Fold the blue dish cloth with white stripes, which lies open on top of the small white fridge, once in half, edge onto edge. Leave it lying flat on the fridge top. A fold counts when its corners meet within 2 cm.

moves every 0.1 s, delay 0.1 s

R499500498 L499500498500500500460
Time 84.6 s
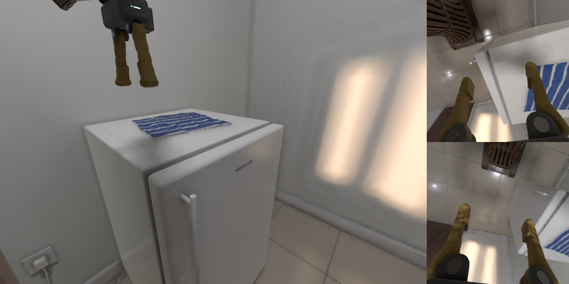C521 R545482278500600500427500569100e582428212 L464504335500600498427501569100e479407272

L499503507500501500460
L498509520500502500460
L499516537500504500460
L499523552501506500467
L499528562501507500500
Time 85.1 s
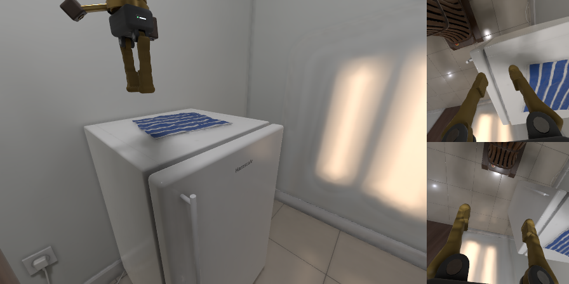C521 R546482279500600500427500569100e583429213 L464507342500600498429501570037e479408278

L499530567501507500500
L499531569501507499500e499547572
L499532570502508499500e499553569
L498537563502508499500
L498544552502507500500
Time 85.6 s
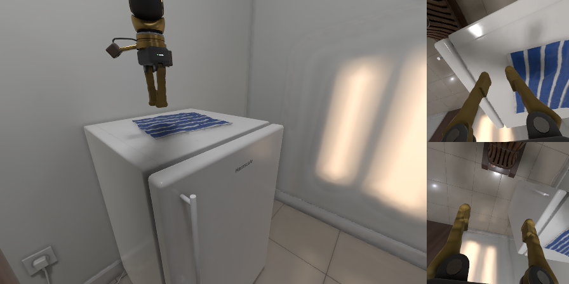C521 R545482278500600500427500569100e582428211 L464518367500600498436501577030e475419300

L498547535502506500500
L499546519
L499535508502503499500
L499521502
hold
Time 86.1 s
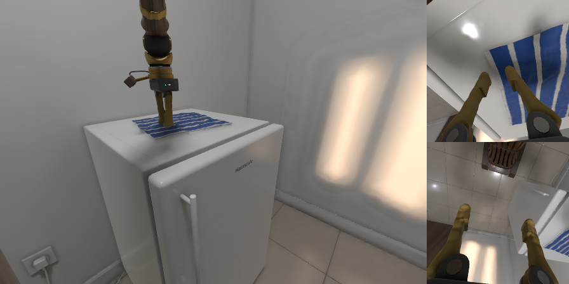C521 R545482278500600500427500569100e582428211 L464535378500600499442501581030e472434316

hold
hold
hold
hold
hold
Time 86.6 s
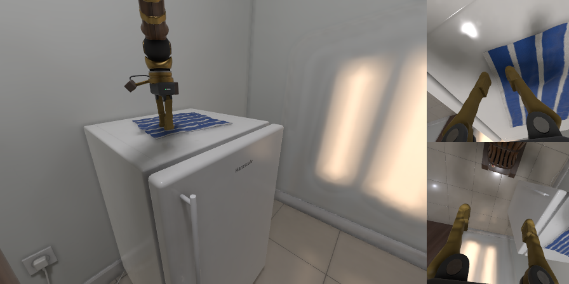C521 R545482278500600500427500569100e582428212 L464536379501600500442500582030e472434316

L498498498
hold
hold
hold
L499499498
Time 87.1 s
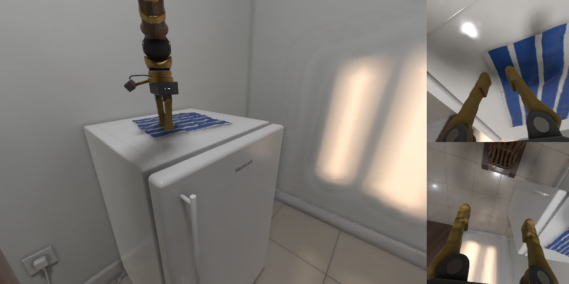C521 R545482278500600500427500569100e582428212 L464536378501600500442500582030e471434316

L501504495
L504511490500500501500
L505518489
L503521491
L501519494
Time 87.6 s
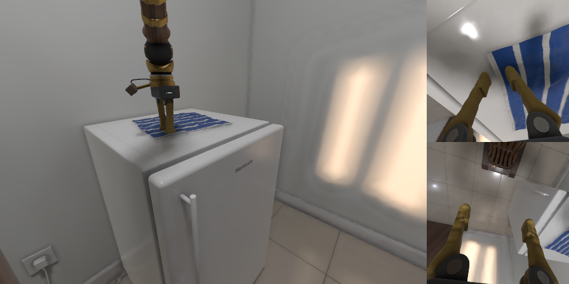C521 R545482278500600500427500569100e582428212 L465540376500600500442500582030e473435316

L499515497
L499510498
L499508498
hold
hold
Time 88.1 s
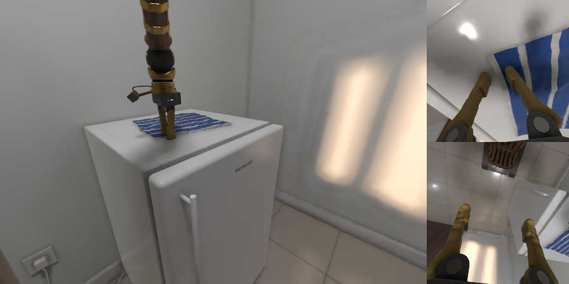C521 R544478282500600500428500569100e580425216 L464539380499600501442498582030e472433321

L499508498499500499470
L499506498
L499505498498500499500
L499503497
R499499499 L499502497
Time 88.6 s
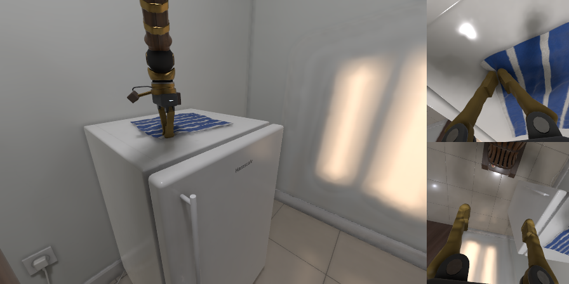C521 R546482279500600500427500569100e583429213 L466544377499600501442499581002e474437318

hold
L499503498
hold
hold
hold
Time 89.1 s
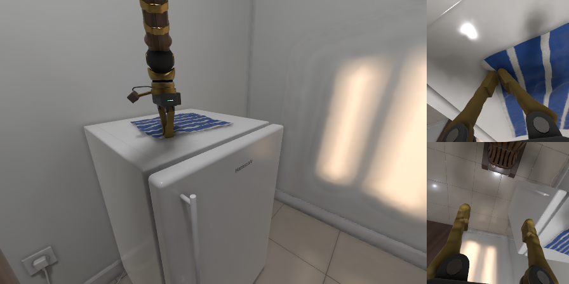C520 R546482279500600500427500569100e583429213 L466544377500600500442499581002e473437318

L498493504501500500500
L498484511503500500500
L497476524506500500500
L497472534510500500500
L496474542512499500500
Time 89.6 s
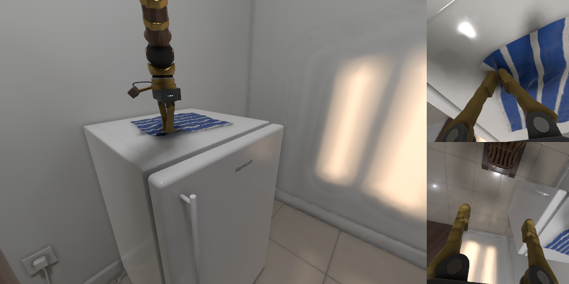C521 R545482278500600500427500569100e582428211 L465538381499600505442496581002e472436317

L495478547513499500500
L493481550513499501500
L490483551513499501500
L487485551512499501500
L484488550512499500500
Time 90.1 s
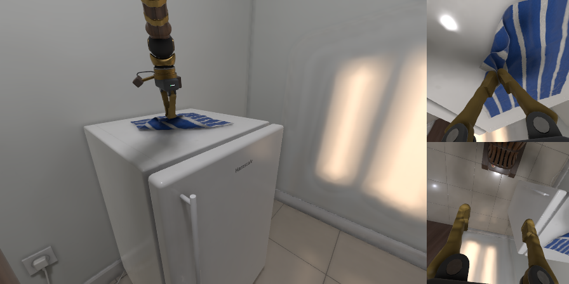C521 R545482278500600500427500569100e582428211 L463531401498598520441483579002e469440321

L480491549511499500500
L476493546511499500500
L471495542510499500500
L466496536510499501500
L461497529509499501500e480540518
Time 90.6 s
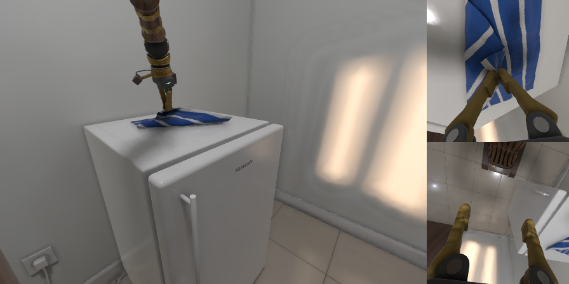C521 R545482278500600500427500569100e582428211 L454529419498595532440473576002e461449327

L458496521508499500500e479535516
L457496514506499500500
L457496508505500500500
L458498503
L460500500
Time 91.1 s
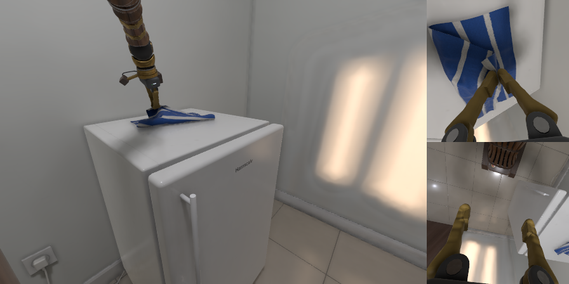C521 R545482278500600500427500569100e582428211 L440528425498592539440468573002e453454330

L464504497
L469506495
L479505495
L488502495
hold
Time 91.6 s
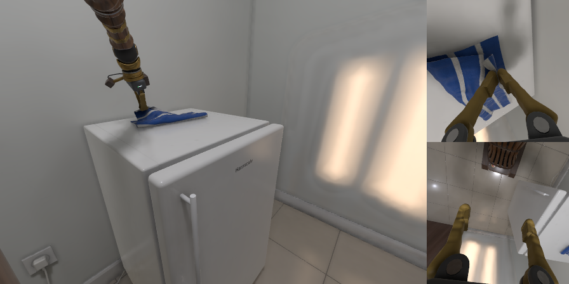C521 R545482278500600500427500569100e582428211 L429530426498592540440467573002e445456331

hold
hold
hold
L499500496
L497505496
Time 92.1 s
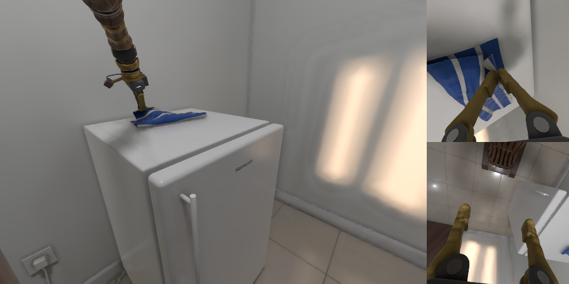C521 R545482278500600500427500569100e582428211 L428530426497592540440467573002e444456331

L495510495
L493515495
L493517495
L492518495
L492517494
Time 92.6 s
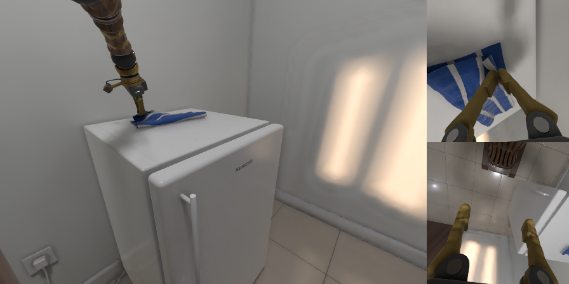C521 R545482278500600500427500569100e582428212 L427535425498592540440467573002e444458331

L494512495
L496507495
hold
hold
hold
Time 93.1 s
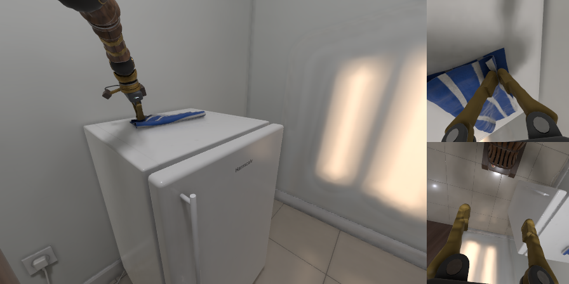C521 R545482278500600500427500569100e582428211 L425539425498592540440467573002e442460332

hold
hold
hold
L499498496500500500512
hold
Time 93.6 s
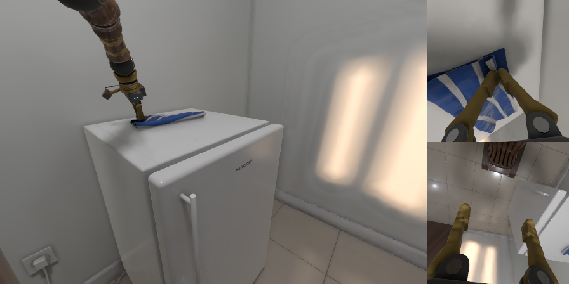C521 R545482278500600500427500569100e582428211 L425539425498592540440467573002e442460332

hold
hold
L498498497
L494498499
L489498501
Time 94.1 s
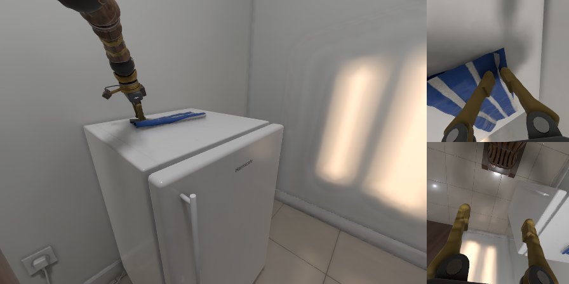C521 R545482278500600500427500569100e582428212 L425539425498592540440467573014e442460332

L485498502
L483499501
L484499500
L484500499
L485501498
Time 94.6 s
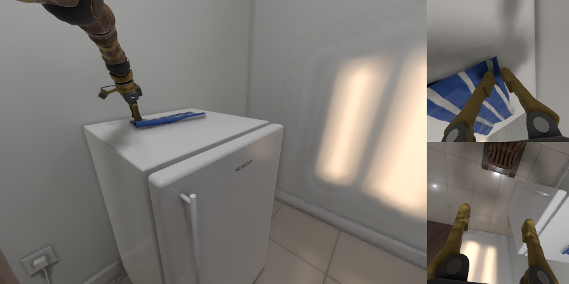C521 R545482278500600500427500569100e582428211 L420540427498592539440467573014e438465333

L487502496
L491502495
L495498494
L498490493
L500483493
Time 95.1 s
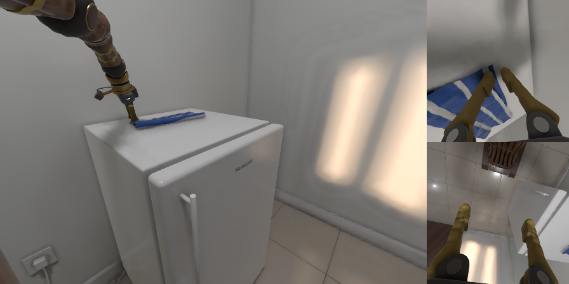C521 R545482278500600500427500569100e582428212 L416541428498592540440467573014e435470333

L500478493
L500478492
hold
hold
hold
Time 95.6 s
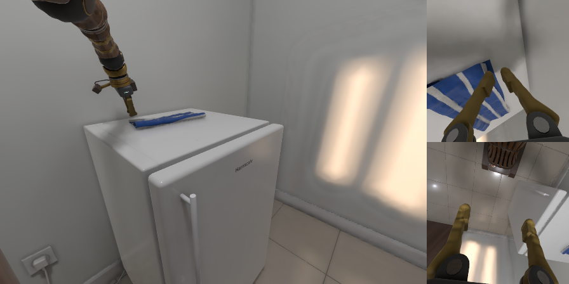C521 R545482278500600500427500569100e582428212 L416534427498592540440467573014e435464332

L500497495
hold
hold
L502488491499500500540
L506477486497500500540
L510463479494500500540
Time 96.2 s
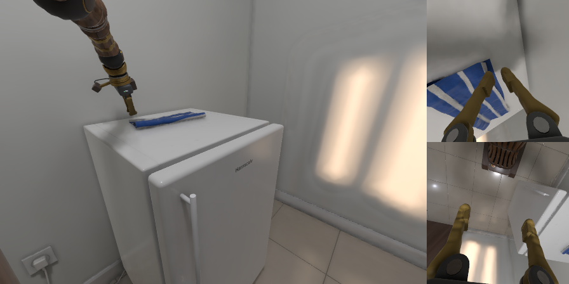C521 R545482278500600500427500569100e582428211 L416533426498592539440467573019e435463332

L514454473492499500540
L516450468489499500540
L517451465487499500533e522480495
L516457467487500500500e520488497
L513465472489500500500e517496500
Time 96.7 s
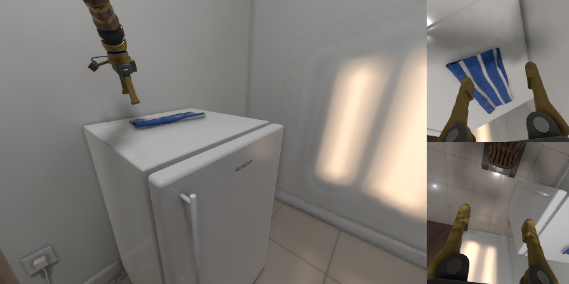C521 R545482278500600500427500569100e582428212 L422517418498596528440476576100e440449328

L509477480
hold
hold
hold
hold
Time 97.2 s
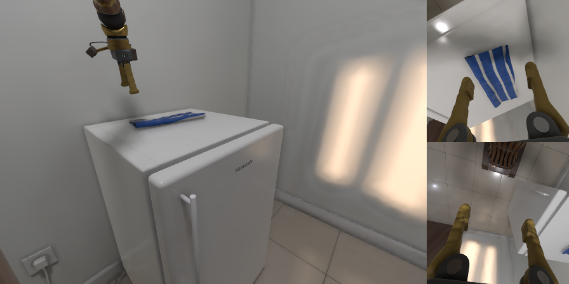C521 R545482278500600500427500569100e582428212 L425510412498598520440482578100e443443326

hold
hold
hold
hold
hold
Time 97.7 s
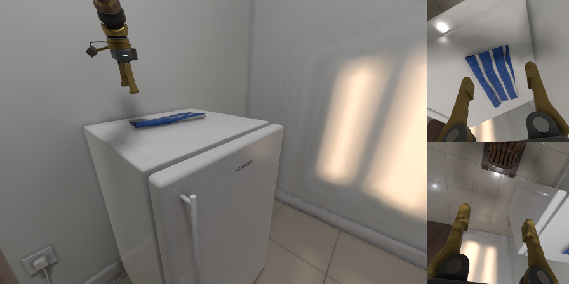C521 R545482278500600500427500569100e582428212 L425510412498598520440482578100e443443326

hold
hold
hold
hold
hold
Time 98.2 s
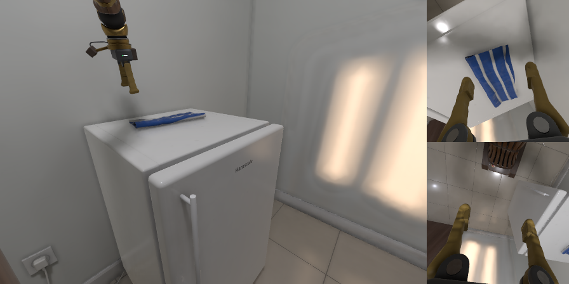C521 R545482278500600500427500569100e582428212 L425510412498598520440482578100e444443326

done
